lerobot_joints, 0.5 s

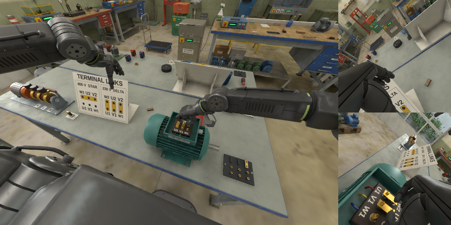R joints 99 24 -111 104 104 -35 -16, 436 57 240, 0 0 -100, 3 100 0, 10, tips 15 24 91, 15 55 92, 6 37 62, -8 35 54, -18 32 49. L joints 8 109 4 125 84 -64 53, 443 371 403, 0 0 -100, -98 -21 0, 81, tips 13 10 103, 18 -89 104, 3 -90 105, -11 -90 102, -24 -88 86. Torso joints 812. Base. Camera 127 28 678, 61 21 -77, 33 -94 0
{"right_j1.pos": 99.0, "right_j2.pos": 23.7, "right_j3.pos": -110.7, "right_j4.pos": 104.4, "right_j5.pos": 104.3, "right_j6.pos": -35.1, "right_j7.pos": -16.2, "right_grip.pos": 12, "right_thumb_x.pos": 14.9, "right_thumb_y.pos": 23.6, "right_thumb_z.pos": 90.9, "right_index_x.pos": 14.6, "right_index_y.pos": 55.1, "right_index_z.pos": 91.6, "right_middle_x.pos": 5.6, "right_middle_y.pos": 36.5, "right_middle_z.pos": 61.7, "right_ring_x.pos": -8.3, "right_ring_y.pos": 35.4, "right_ring_z.pos": 53.5, "right_little_x.pos": -17.9, "right_little_y.pos": 32.4, "right_little_z.pos": 48.9, "left_j1.pos": 7.7, "left_j2.pos": 109.1, "left_j3.pos": 3.8, "left_j4.pos": 124.6, "left_j5.pos": 83.5, "left_j6.pos": -64.0, "left_j7.pos": 52.8, "left_grip.pos": 100, "left_thumb_x.pos": 12.6, "left_thumb_y.pos": 10.4, "left_thumb_z.pos": 103.3, "left_index_x.pos": 17.7, "left_index_y.pos": -89.0, "left_index_z.pos": 104.3, "left_middle_x.pos": 3.4, "left_middle_y.pos": -89.5, "left_middle_z.pos": 105.3, "left_ring_x.pos": -10.5, "left_ring_y.pos": -90.1, "left_ring_z.pos": 102.1, "left_little_x.pos": -23.7, "left_little_y.pos": -87.9, "left_little_z.pos": 85.7, "t1.pos": 812.4, "forward.pos": 0.0, "left.pos": 0.0, "turn_left.pos": 0.0}

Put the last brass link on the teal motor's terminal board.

{"right_j1.pos": 99.5, "right_j2.pos": 45.3, "right_j3.pos": -108.2, "right_j4.pos": 112.2, "right_j5.pos": 111.9, "right_j6.pos": -43.7, "right_j7.pos": -33.0, "right_grip.pos": 12, "right_thumb_x.pos": 14.0, "right_thumb_y.pos": 23.6, "right_thumb_z.pos": 90.1, "right_index_x.pos": 14.6, "right_index_y.pos": 54.7, "right_index_z.pos": 91.6, "right_middle_x.pos": 5.6, "right_middle_y.pos": 36.6, "right_middle_z.pos": 62.1, "right_ring_x.pos": -8.3, "right_ring_y.pos": 34.4, "right_ring_z.pos": 54.5, "right_little_x.pos": -17.4, "right_little_y.pos": 32.2, "right_little_z.pos": 49.3, "left_j1.pos": 7.7, "left_j2.pos": 109.0, "left_j3.pos": 3.7, "left_j4.pos": 124.5, "left_j5.pos": 83.5, "left_j6.pos": -64.0, "left_j7.pos": 52.7, "left_grip.pos": 100, "left_thumb_x.pos": 12.6, "left_thumb_y.pos": 10.4, "left_thumb_z.pos": 103.3, "left_index_x.pos": 17.7, "left_index_y.pos": -89.0, "left_index_z.pos": 104.3, "left_middle_x.pos": 3.4, "left_middle_y.pos": -89.5, "left_middle_z.pos": 105.2, "left_ring_x.pos": -10.6, "left_ring_y.pos": -90.1, "left_ring_z.pos": 102.1, "left_little_x.pos": -23.7, "left_little_y.pos": -87.9, "left_little_z.pos": 85.7, "t1.pos": 812.4, "forward.pos": 0.0, "left.pos": 0.0, "turn_left.pos": 0.0}
